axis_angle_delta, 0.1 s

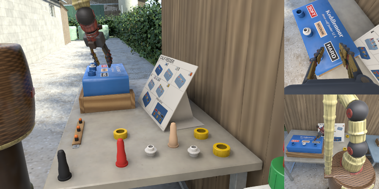R 513 311 1007, 27 48 -84, 86 -50 -1, 58. Camera 381 -933 1197, 25 92 -29, 96 -27 -4

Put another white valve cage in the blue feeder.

position: 2.0 -6.0 -1.0; rotation: -0.01 -0.07 -1.00 6.5
